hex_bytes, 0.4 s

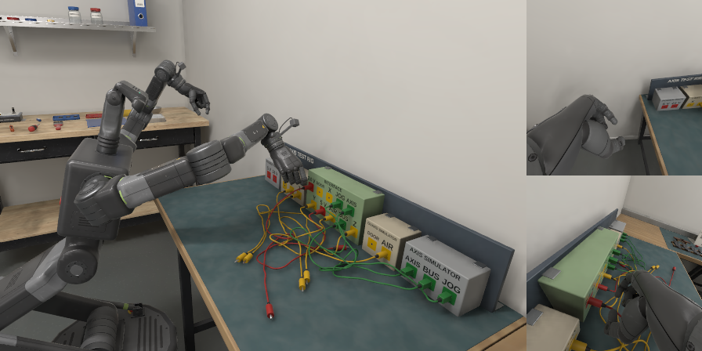R 129 419 1040, 33 93 14, 41 -1 -91, 12, tips 16 28 106, 17 66 107, 7 43 69, -10 41 60, -22 40 55. L -254 259 1450, 33 88 -35, -72 0 -69, 14, tips 15 -26 125, 15 -67 125, 6 -43 74, -10 -40 66, -21 -39 60. Base. Camera 531, 1 35 94, 100 -2 0

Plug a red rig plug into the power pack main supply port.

7A08007A1800800800DEA80C7FC80B8008008007F37FD8268027F18447F98038098007FB803800800800DB3800800800800800800800800800800800800800800800800800800
